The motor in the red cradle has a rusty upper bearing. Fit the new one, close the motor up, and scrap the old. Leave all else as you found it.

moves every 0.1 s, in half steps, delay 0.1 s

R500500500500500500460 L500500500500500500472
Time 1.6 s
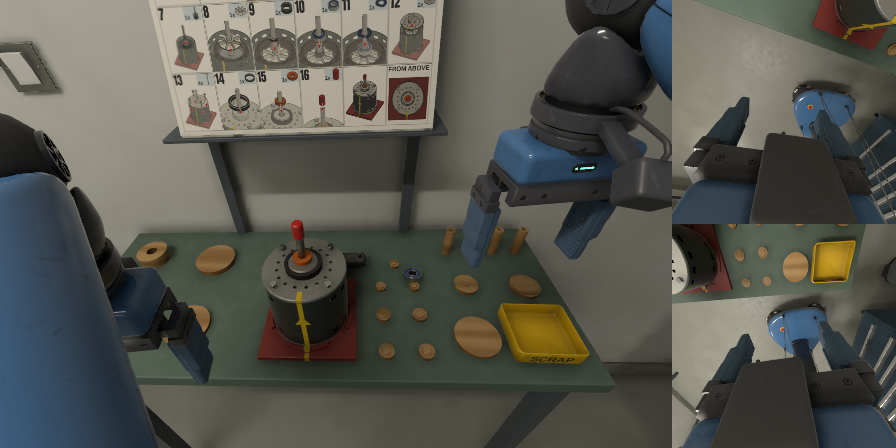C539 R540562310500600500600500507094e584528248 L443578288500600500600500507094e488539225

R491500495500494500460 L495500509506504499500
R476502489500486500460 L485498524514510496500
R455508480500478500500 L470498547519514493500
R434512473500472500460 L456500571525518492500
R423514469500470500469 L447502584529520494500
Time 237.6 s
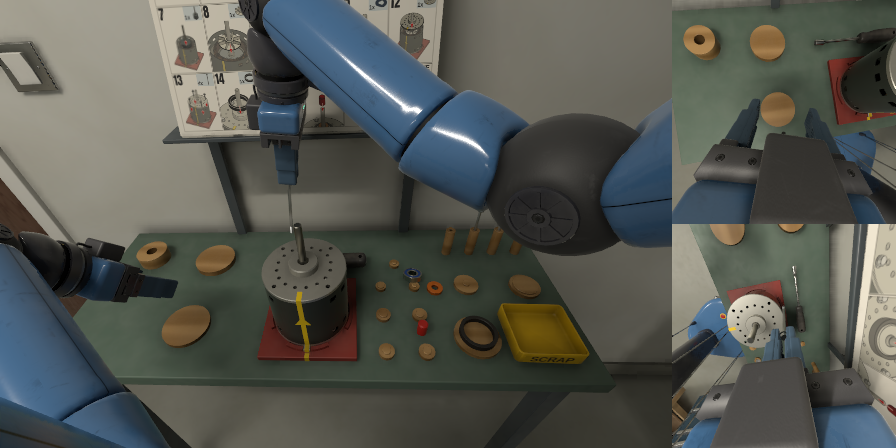C539 R474563358487598513504487599009e534534297 L414598335520582554594500466066e463563253

R605500515513502504500
R604502509510502503500
R605504503508500501500
R607506501506500499500
R607508501506502497500
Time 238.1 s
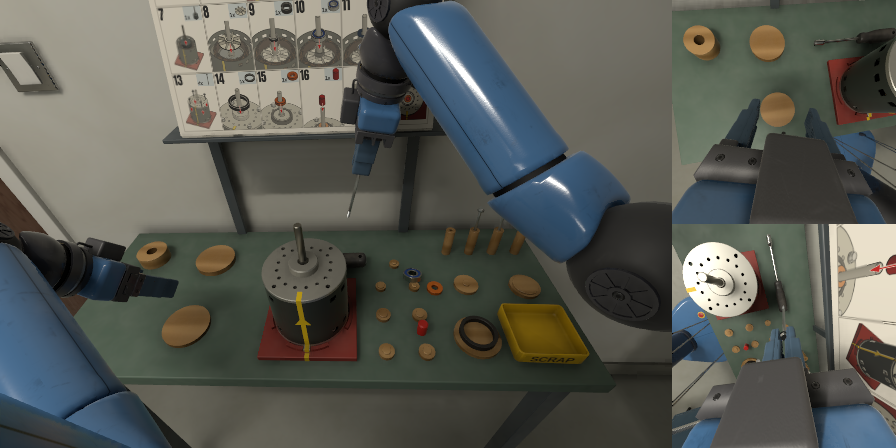C539 R503563362482595524505476597009e553548291 L414597335520582554594500466066e463563253

R607510501506502497500
R606514507504500497500
R605518513503500495500
R599524528499502492500
R591528544494502489500
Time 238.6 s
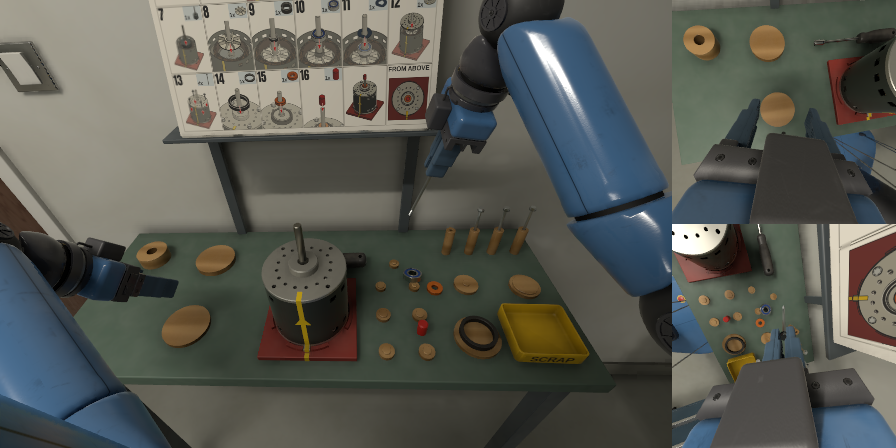C539 R533567363484594529506472596009e568556285 L414597335520582554594500466066e463563253

R573534560486500488500
R553540571480500487500
R531538562474502486500
R516534544470502486500
R505528522477500491500
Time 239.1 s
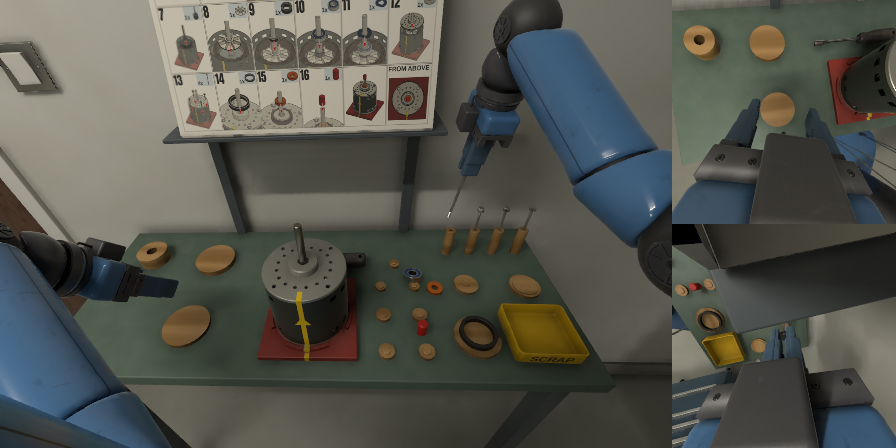C539 R551577379495599513504487599009e571548299 L414597335520582554594500466066e463563253

R501524506485500496500
R500512498
R500502498
hold
hold
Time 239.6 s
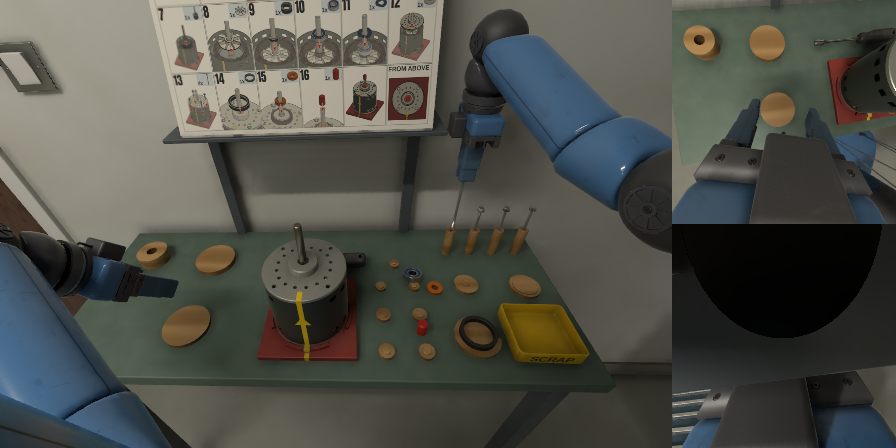C539 R552582382500600500504500600009e570543306 L414597335520582554594500466066e463563253

hold
hold
hold
R498504500
R498510500
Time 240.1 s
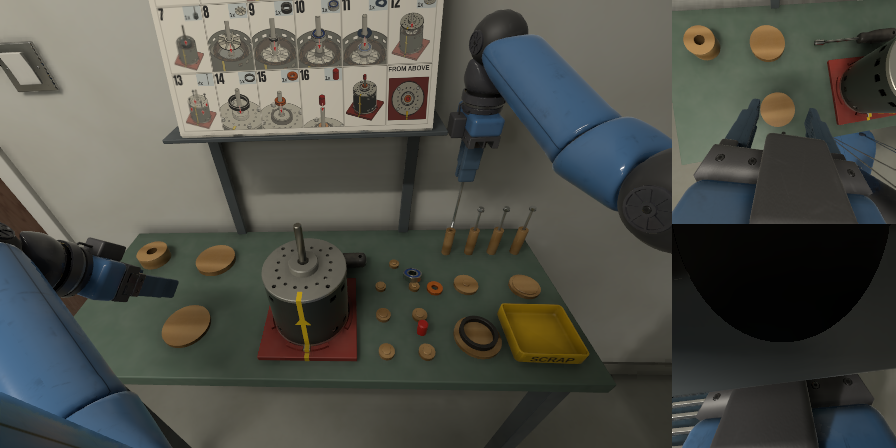C539 R552582382500600500504500600009e569543306 L414598335520582554594500466066e463563253

R498508500
hold
R500500498
hold
hold
hold
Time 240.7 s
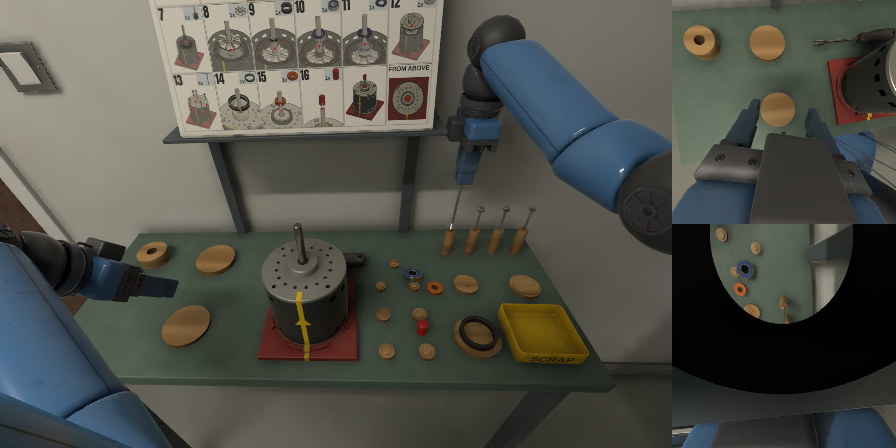C539 R552584382500600500504500600009e569543306 L414598335520582554594500466066e463563253

R502504500
R502510498
R502512498
R500510500
hold
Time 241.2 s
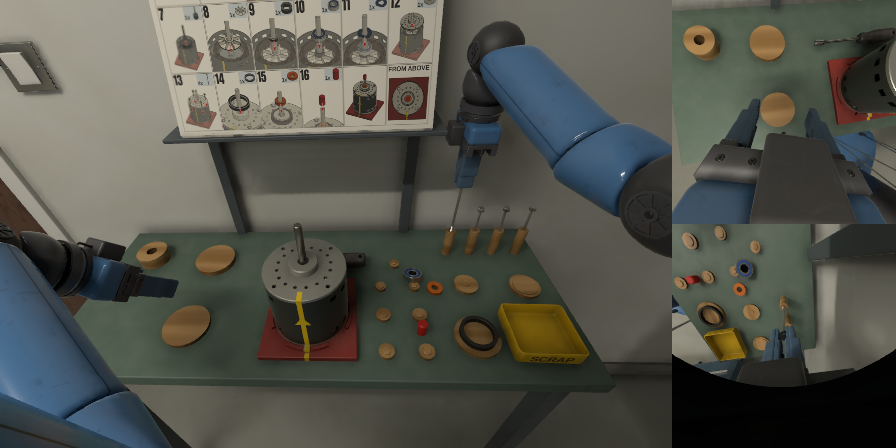C539 R552586382500600500504500600009e570543305 L414597335520582554594500466066e463563253

hold
hold
hold
R500514498
R500530498
R500542498
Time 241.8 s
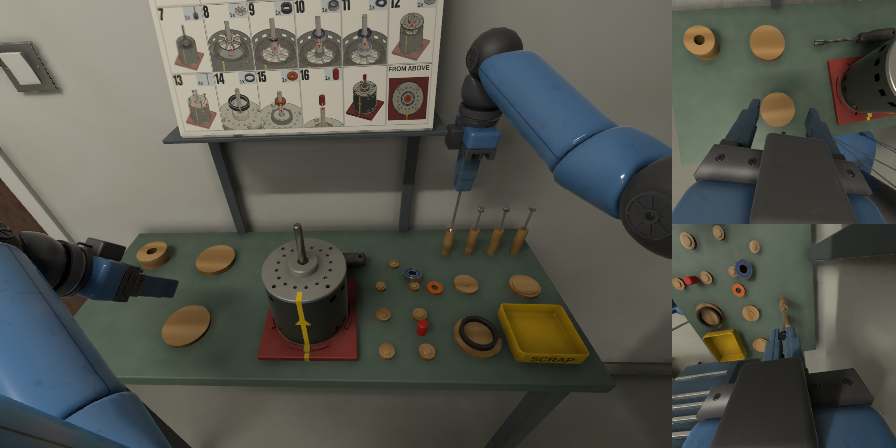C539 R552589382500600500504500600009e570544305 L414597335520582554594500466066e463563253

R500546500
R500544500
R500536500
R500526500
R500518500
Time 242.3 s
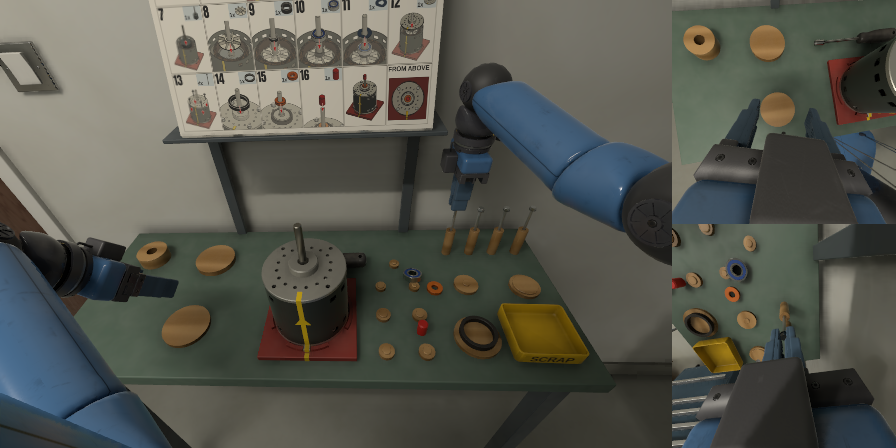C539 R552600382500600500504500600009e570545304 L414597335520582554594500466066e463563253

hold
R500502500
hold
hold
R500500500500500500514
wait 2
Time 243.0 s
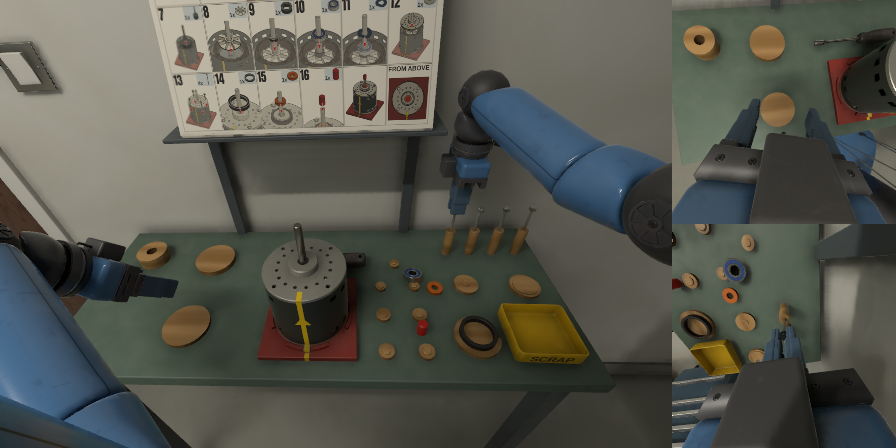C539 R552602382500600500504500600009e570545304 L414597335520582554594500466066e463563253

hold
hold
hold
hold
R502496500500500500527 L504498499
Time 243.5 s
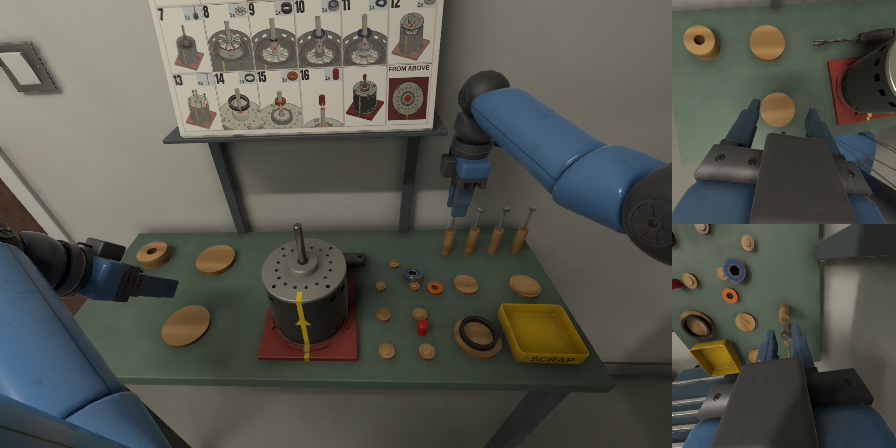C539 R552602382500600500504500600023e570545304 L414597335520582554594500466066e463563253

R502480498 L520494499500498500500
R501464496502504500500 L542488498500494500500
R510458484508518503500 L568478496500492500500
R520460467513532506500 L586470492500492500500
R520472445518542510500 L595466489500492500500
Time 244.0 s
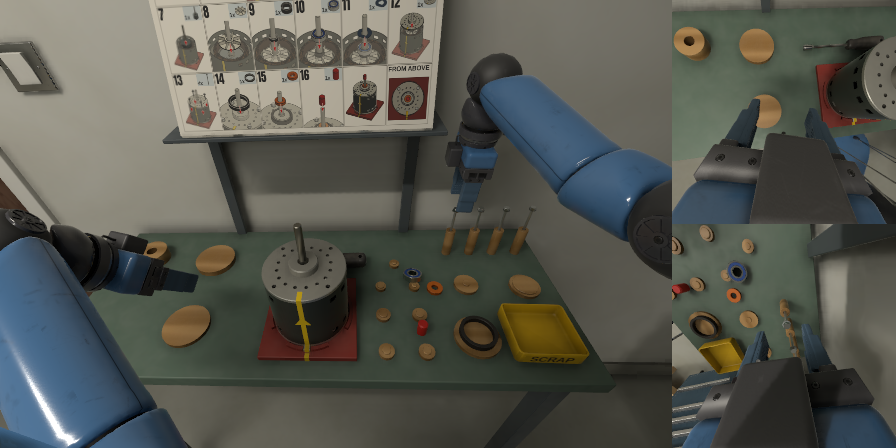C539 R553594379499600505513495599050e571547301 L425594335517582554595500470066e469564249

R518484425522550513500 L595464489500492500500
R504494415522552515500 L593464489500492500500
R490502413521552517500 L594466491500492498500
R476508415519552520500 L594466495500490498500
R464510416519550524500 L591468503502488500500
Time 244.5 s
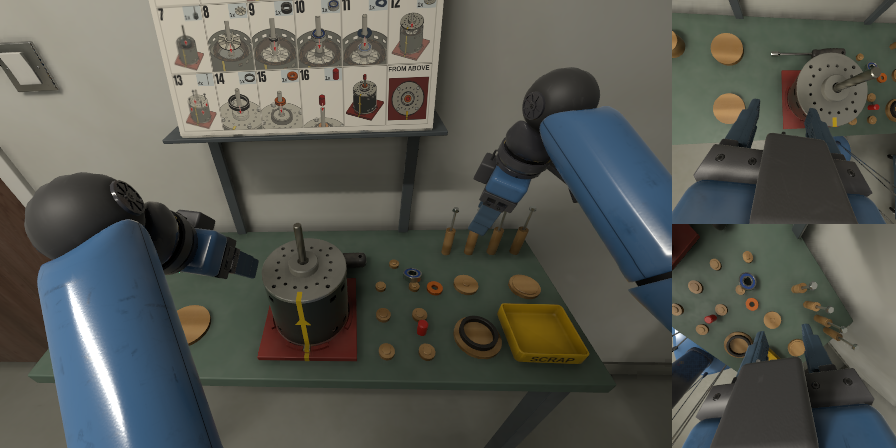C539 R555591361493597525554483582050e577561273 L450585332512583555597500477066e480564235

R456512417518546526500 L589478518502488500500
R452514420516544526500 L583490531500488498500
R449516426516544526500 L564508541500488498500
R448516435516542528500 L543528546502490498500
R459512451512534527500 L523538533502494500500
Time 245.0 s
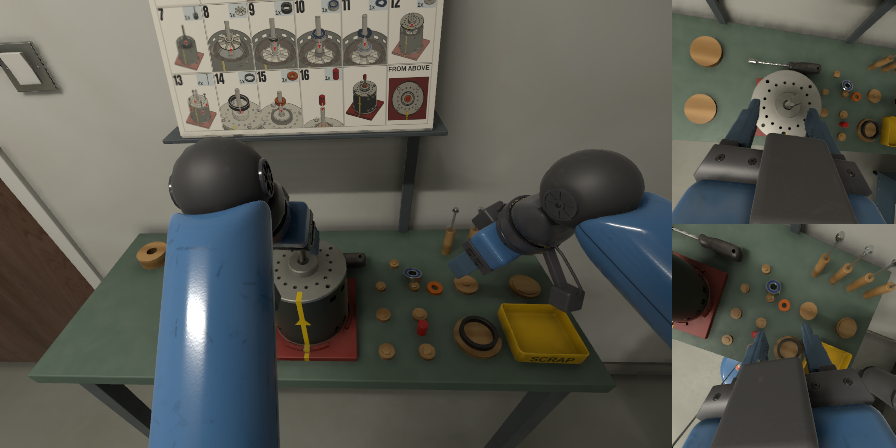C539 R541595336487587548590490543050e585565243 L474582339505582557600501491066e476564231

R473508467509526523500 L508538515
R488506484506514513500 L501524504
L498508500500500498500
R500500500
hold
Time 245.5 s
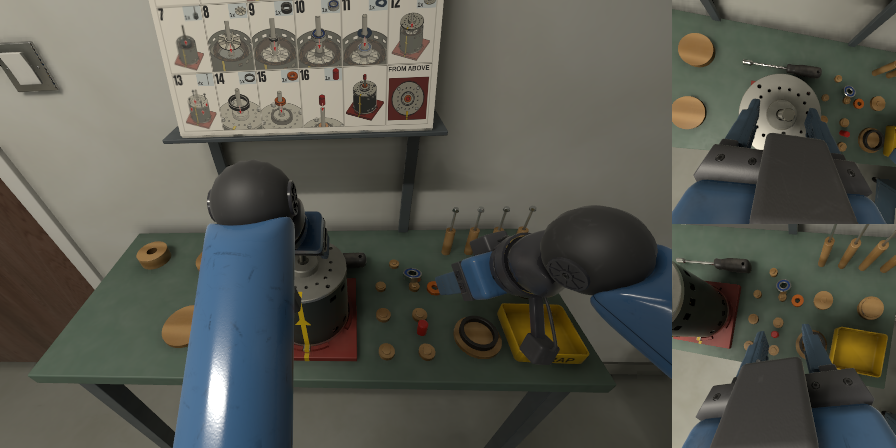C539 R536597330484582555596500528050e593563235 L475588342504582557600500493066e475564232

hold
hold
hold
L500514502
L501528504
L500530502
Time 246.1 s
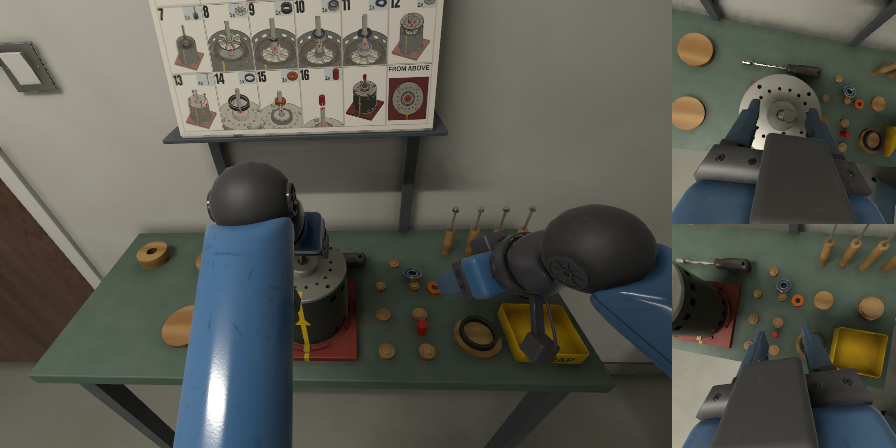C539 R536596330484582555596500528050e592563235 L475590343504582557600500493066e475564232

L500524500
L500514500
L500504500
hold
L500500500500500500460
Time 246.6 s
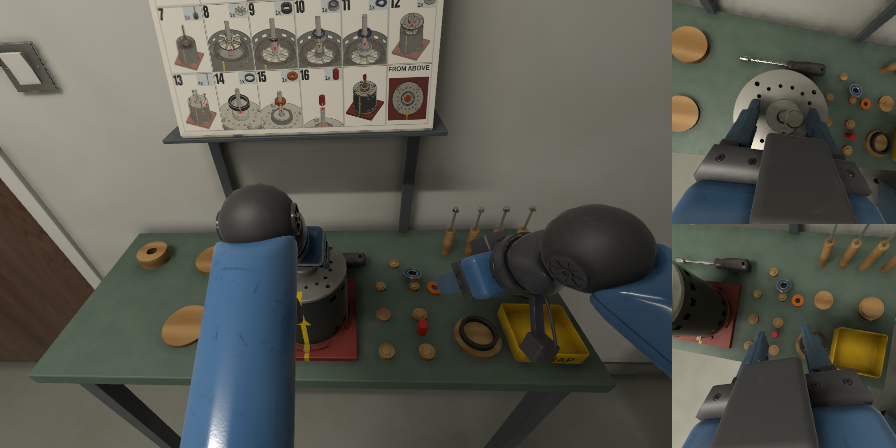C539 R536596330484582555596500528050e592563235 L475595343504582557600500493066e475564231

L500500500500500500460
L500500500500500500460
hold
L502500500500500500460
L500500500500498500490
L500500500500500500490
L500500500500500500490
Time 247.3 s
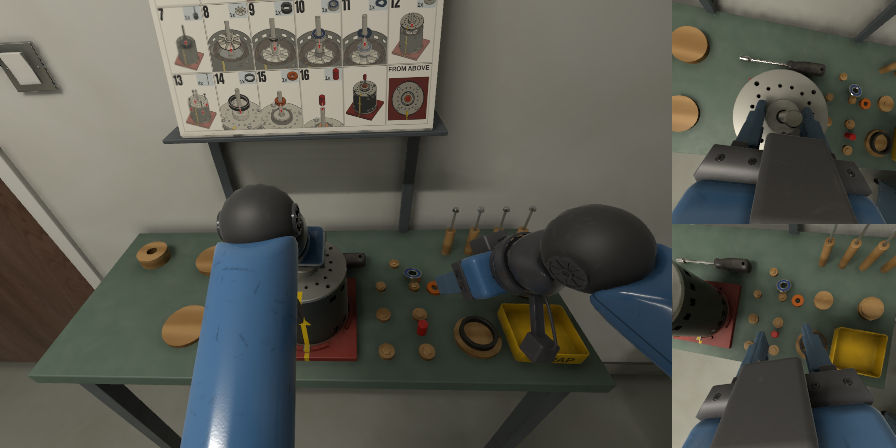C539 R536597330484582555596500528050e592563235 L476595343504582557600500493050e475564231

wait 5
L500492500
L500486500
L500480500
L500478500
L500470500
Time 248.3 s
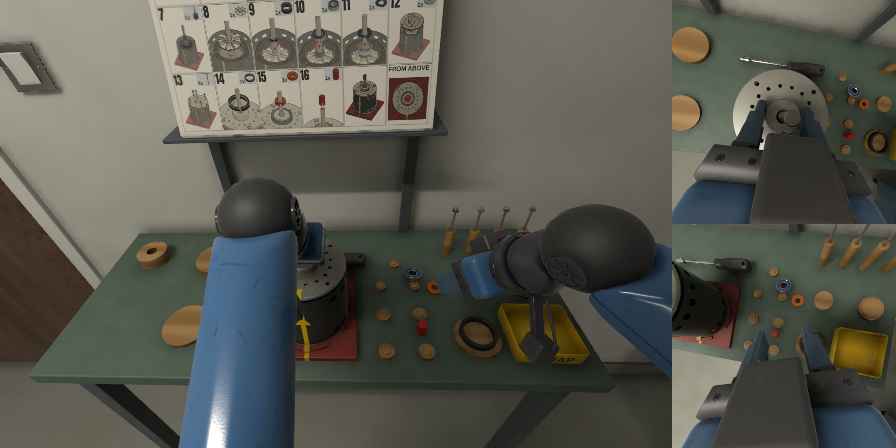C539 R536597330484582555596500528050e592563235 L475593343504582557600500493050e475564232

L500462500
L500448498
L500434500
L500428500
L500430500
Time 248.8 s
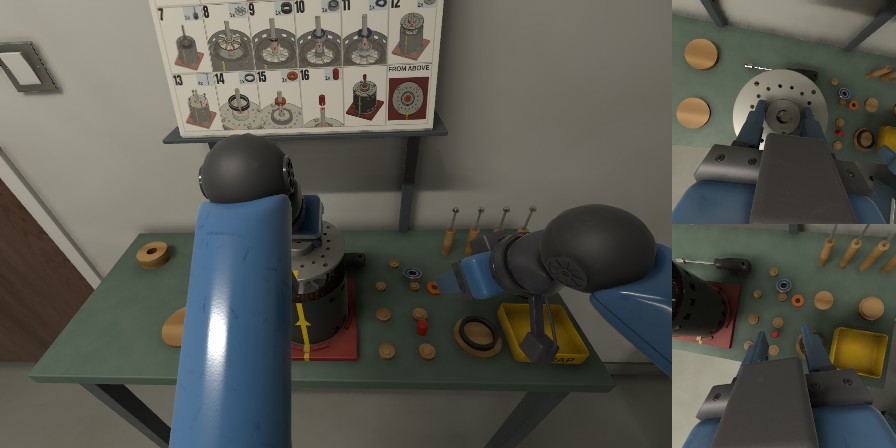C539 R536597330484582555596500528050e592563235 L475580343504582557600500493050e475565236

L500436500
L502450500
L502472500
L500488500
hold
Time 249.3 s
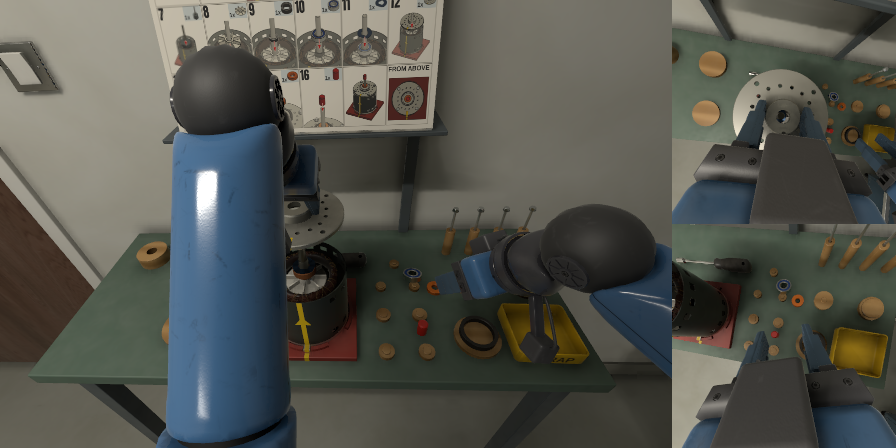C539 R536597330484582555596500528050e592563235 L476566343504582557600500493050e475565244

hold
hold
L480494501
L458490502
L433492499
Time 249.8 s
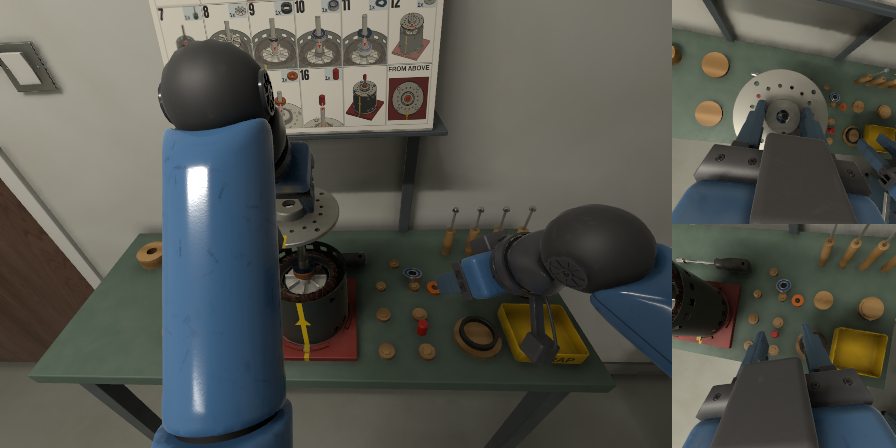C539 R536597330484582555596500528050e592563235 L472565343504582557600500493050e475565245

L413500496
L404512493
L406524491
L412538490
L418548491
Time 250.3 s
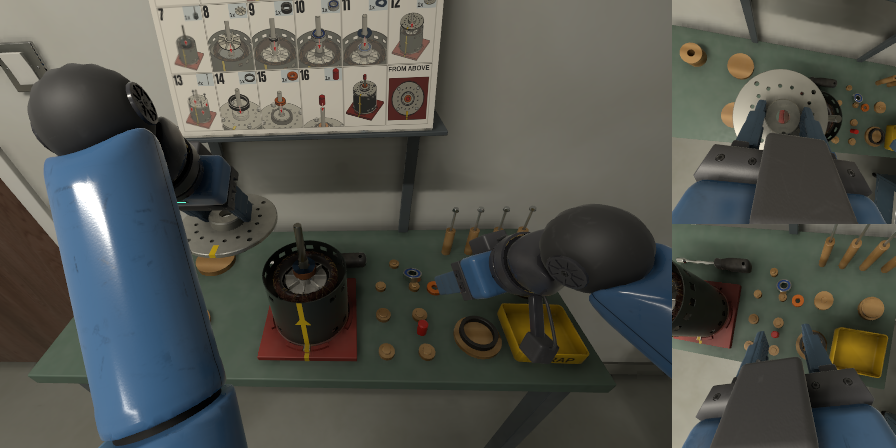C539 R536597330484582555596500528050e592563235 L448569342505582557600499493050e473565247

L424558491
L428564492
L434572493
L440576492
L447580493
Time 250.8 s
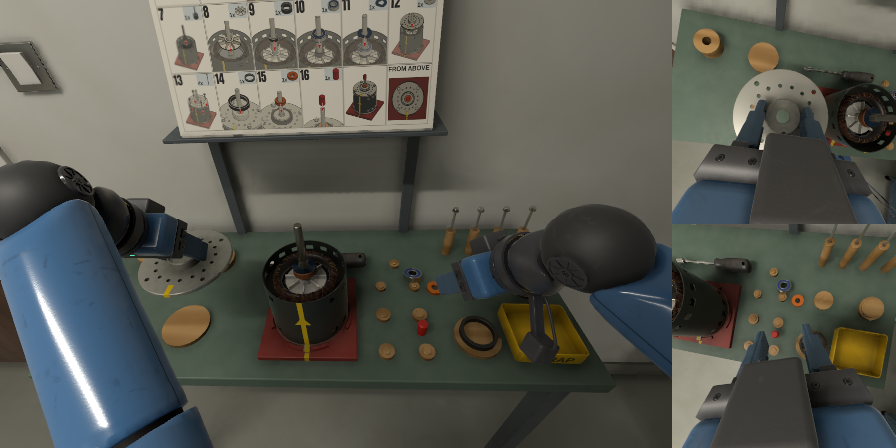C539 R536597330484582555596500528050e592563235 L428587340505582557600499493050e472565247

L453584497
L458588500
L464588499
L474588500
L482584501
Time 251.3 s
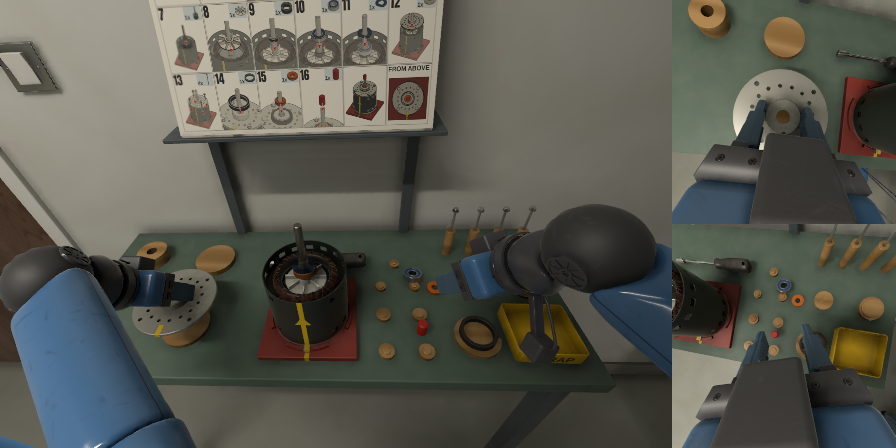C539 R536597330484582555596500528050e592563235 L416609339505582557600499493050e470564248

L490564499
L498544498
L502532500
L502524500
L500512500
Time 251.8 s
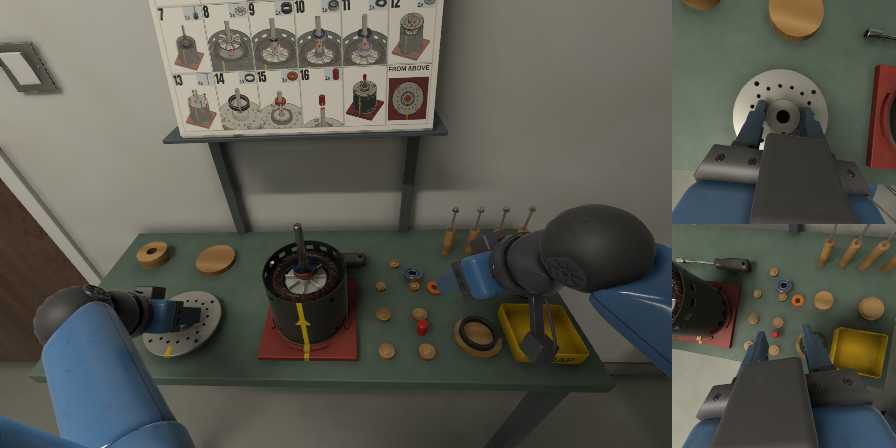C539 R536597330484582555596500528050e592563235 L414627339504582557600500493050e467564250

hold
hold
L502500500500500500516
hold
hold
hold
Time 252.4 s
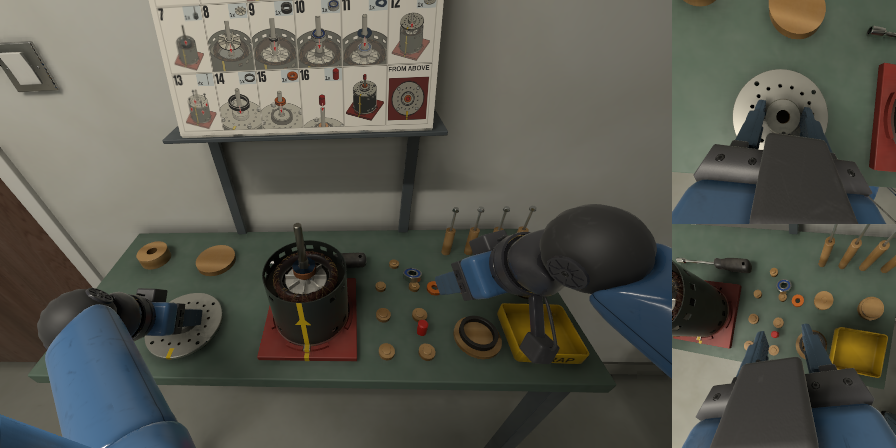C539 R536597330484582555596500528050e592563235 L414628339504582557600500493058e467564251

hold
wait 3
R476492501500492500500 L500480500
R450484505500482500500 L500460500
R424476507500476500500 L496462501
R404470506500474502500 L494478499
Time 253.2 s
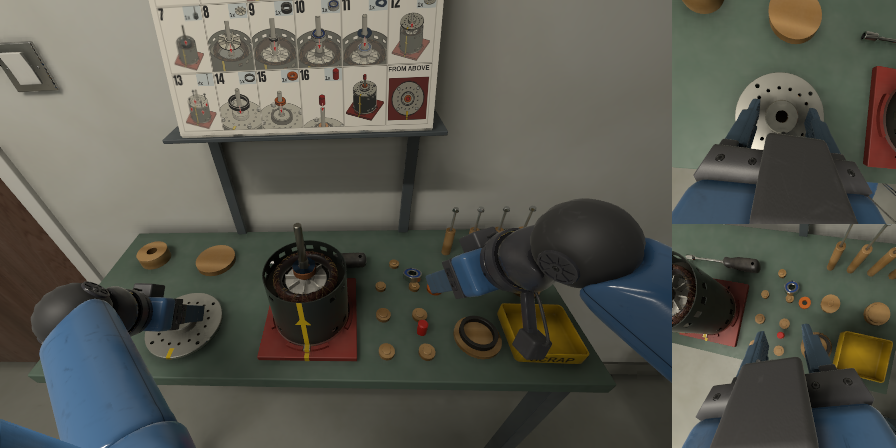C539 R531595331480582554594500534050e591564238 L414623339504582557600500493066e468564250

R396468505500474502500 L498504498
R394470507500474502500 L502522498
R393472511503474504500 L502518498
R393474515505474503500
R396480521505474503500
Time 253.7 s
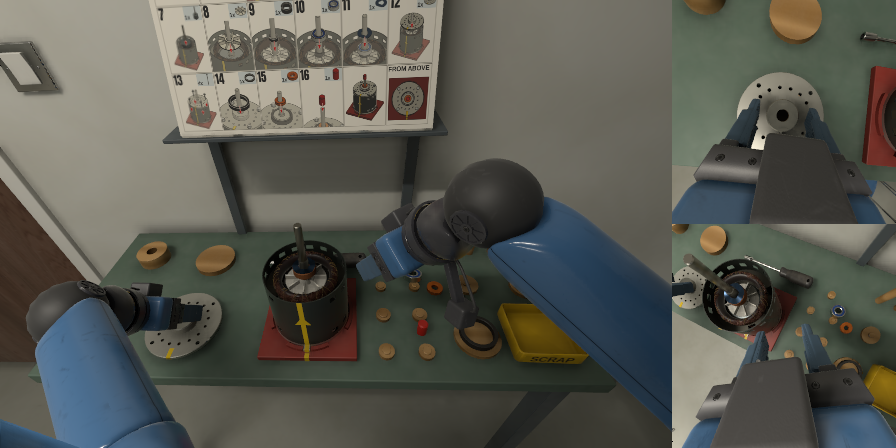C539 R505588333468581549584501554050e578565253 L413624339504582557600500493066e468564250

R399490528505476505500
R410504533505478505500
R426516535505480503500
R457528524503486504500
R483534510502492502500
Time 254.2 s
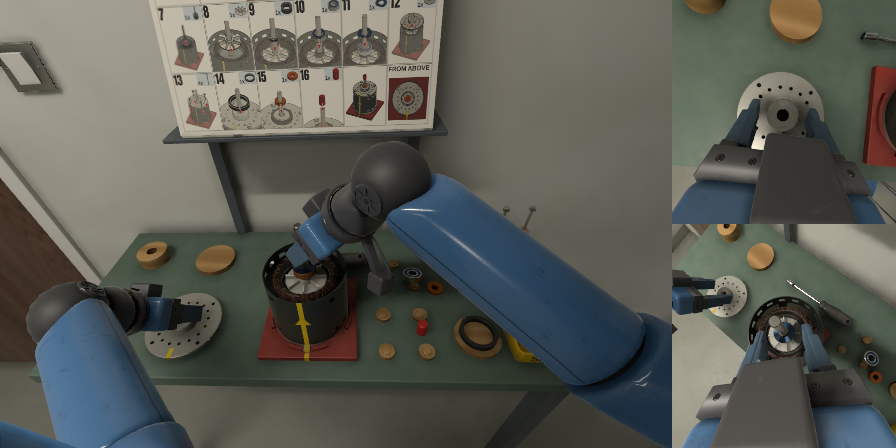C539 R476586341454578543568500573050e562561265 L413624339504582557600500493066e468564250

R498522502502496502500 L502498500
hold
hold
R500500500
hold
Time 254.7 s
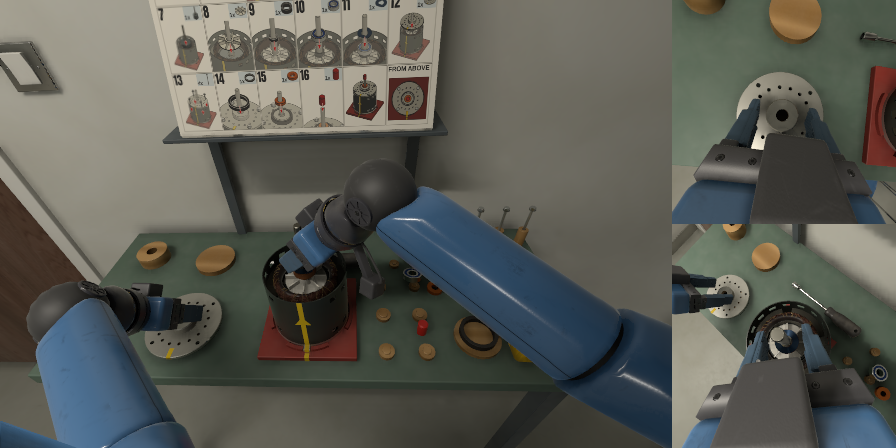C539 R474591342451576542565500576050e562561266 L414624339504582557600500493066e468564250

hold
hold
R502514500
R500528500
R500530500
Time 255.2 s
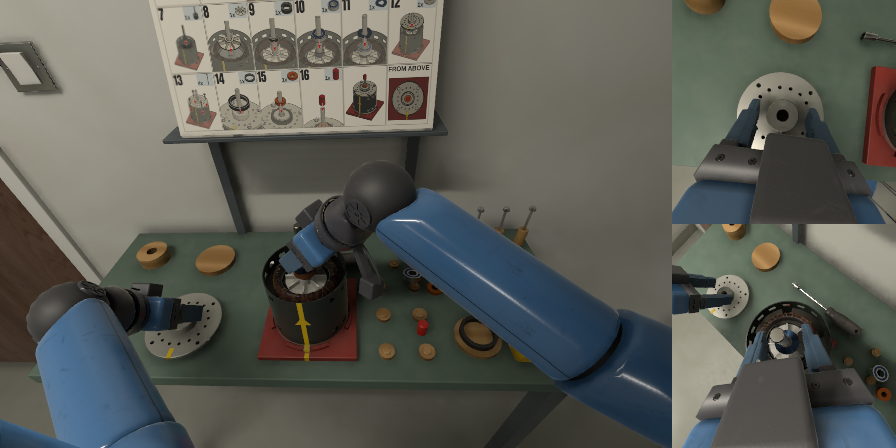C539 R474592342451576542565500576050e562561266 L413624339504582557600500493066e468564250

R500524500
R502514500
hold
hold
R500500498500500500460
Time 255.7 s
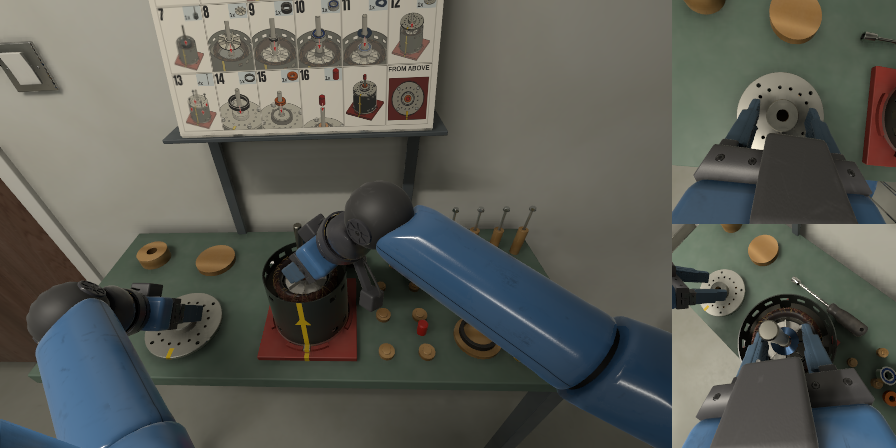C539 R474598342451576542565500576050e563561265 L413624339504582557600500493066e468564250

R500500498500500500460
R500500500500500500460
hold
hold
R500500500500500500461
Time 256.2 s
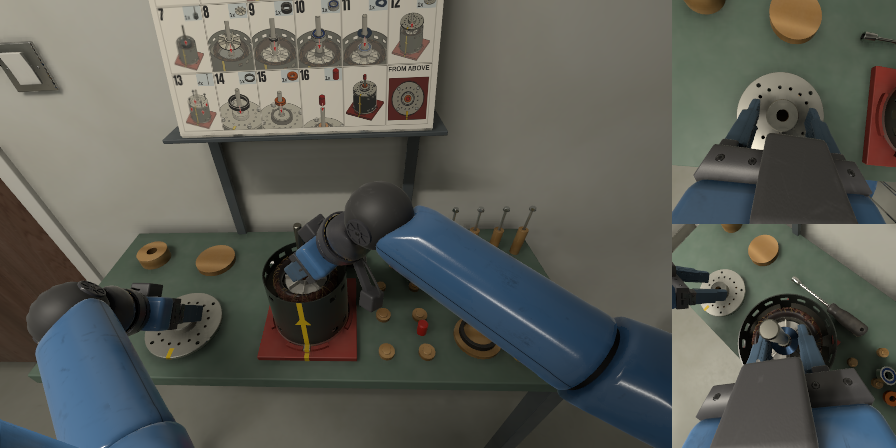C539 R474598342451576542565500576039e563561265 L413624339504582557600500493066e468564250

hold
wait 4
R500488500
R500478500
R500472500
R500472500
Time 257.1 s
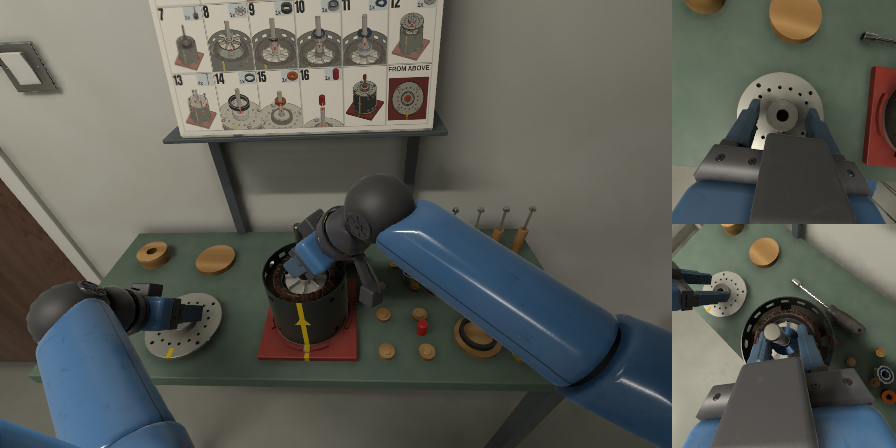C539 R474595342451576542565500576038e563561265 L413624339504582557600500493066e468564250

R500470500
R500466500
R500452500
R500440500
R500436500
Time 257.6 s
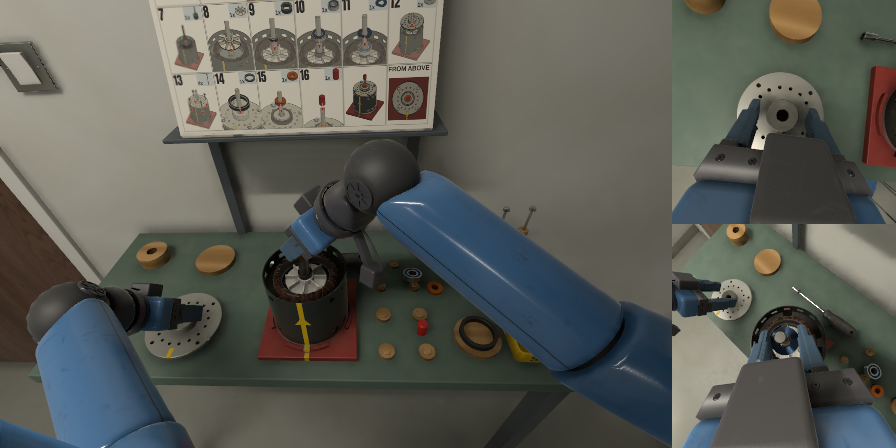C539 R474584342451576542565500576038e561560266 L413624339504582557600500493066e468564250

R500436500
R500442500
R500452500
R500472500
hold
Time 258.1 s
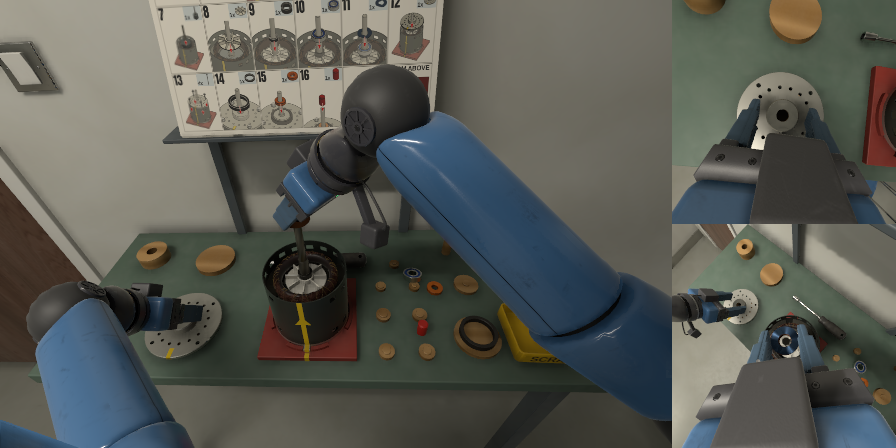C539 R474569342451576542565500576038e558558270 L413624339504582557600500493066e468564250

hold
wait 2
R520500501498508498500
R545502504498516498500
R569510504498522498500
R590520505495524497500
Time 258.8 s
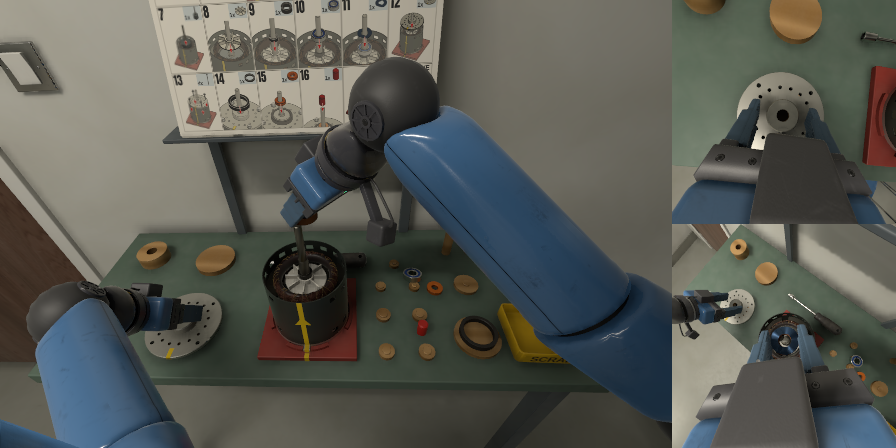C539 R479569343454577544570500572038e559559269 L413624339504582557600500493066e468564250

R596530505497524496500
R592540505500524498500
R587548504500524498500
R585554504500522498500
R581558505500522500500
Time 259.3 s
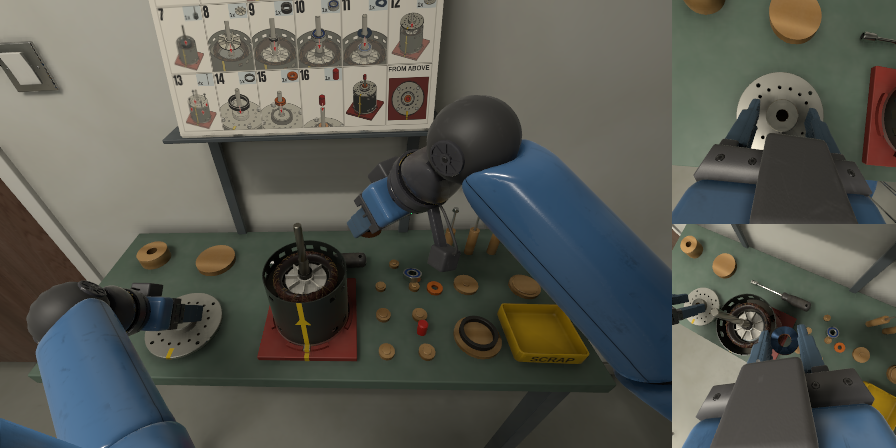C539 R504578344467579551584500554038e572564259 L413624339504582557600500493066e468564250

R579562505500522500500
R577566503502520500500
R573568502502520500500
R569570504502520500500
R567574505502520500500
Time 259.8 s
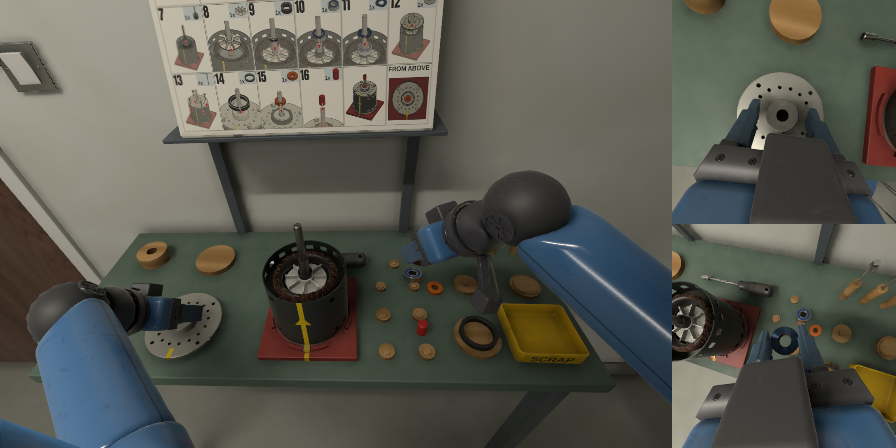C539 R526596345478579557593500536038e583565247 L413624339504582557600500493066e468564250

R563576503504520499500
R555578504504518499500
R545580504504516501500
R533580503502514502500
R518562501502510500500
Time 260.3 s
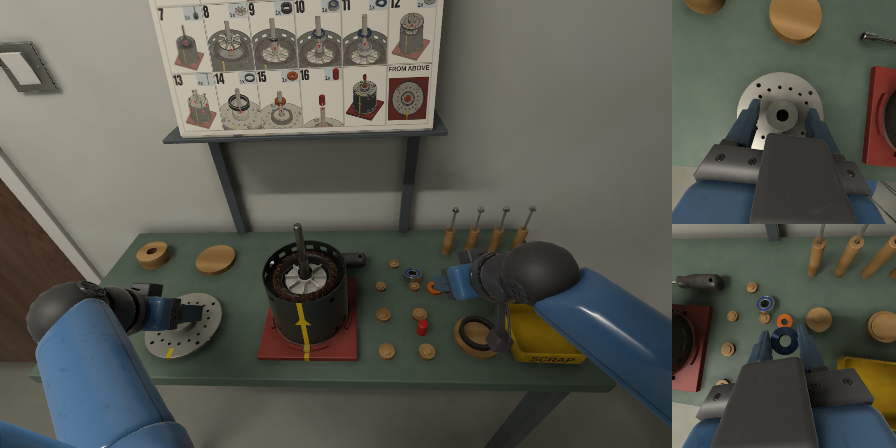C539 R542618347488577563598500519038e587564240 L413624339504582557600500493066e468564250

R506542501502506500500
R500532498
R500524498
R500514498
R500504500
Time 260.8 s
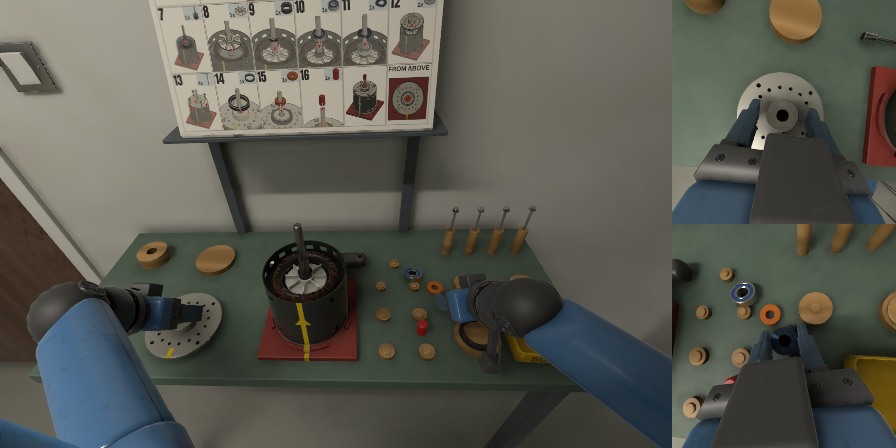C539 R544631347491576564599500514038e586564241 L413624339504582557600500493066e468564250

hold
hold
R502502500
R502500500498500500514
R502500500498500500510
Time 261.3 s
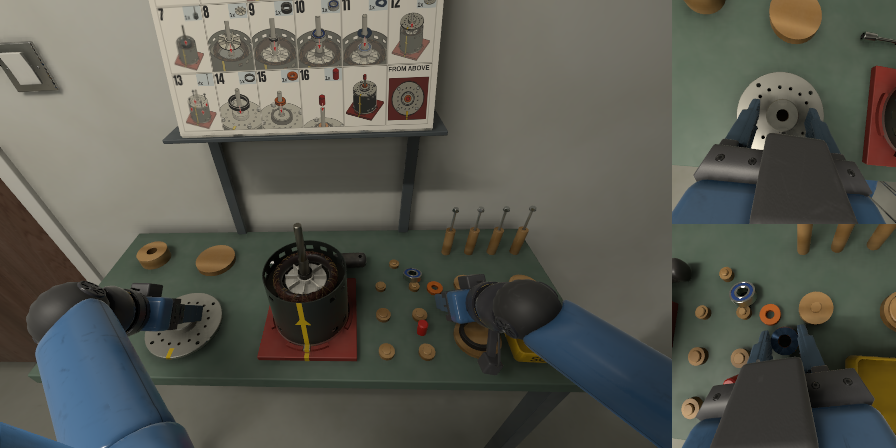C539 R544631347491576564599500514038e586564242 L413624339504582557600500493066e468564250

hold
hold
hold
hold
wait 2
R500482500
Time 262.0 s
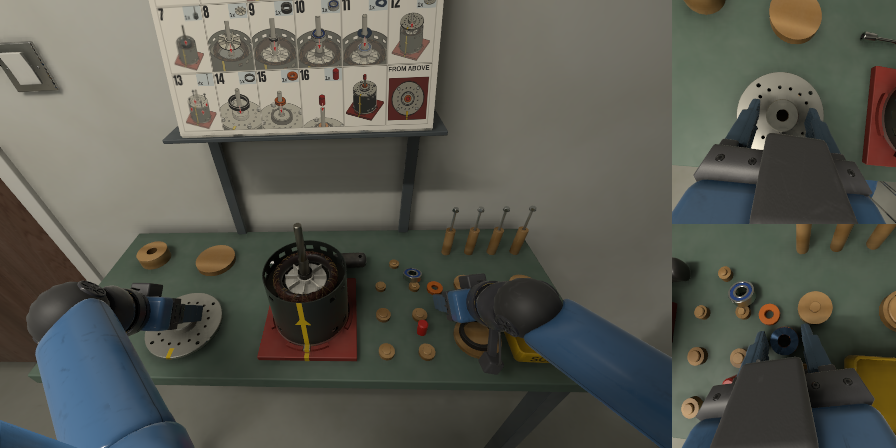C539 R544631347491577563599500514049e586565242 L413624339504582557600500493066e468564250

R498462500500500500504
R496450501500498500500
R495448507500494498500
R481456525496488499500
R464466544492480499500
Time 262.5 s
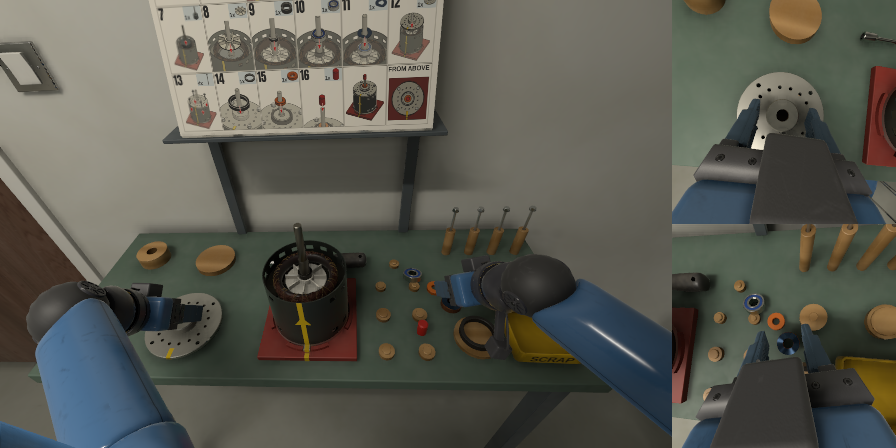C539 R544621347490577563599500516048e587564240 L413624339504582557600500493066e468564250

R450482560492472497500
R443496567492470497500
R450512558494476499500
R463526542496484499500
R483532521498492500500
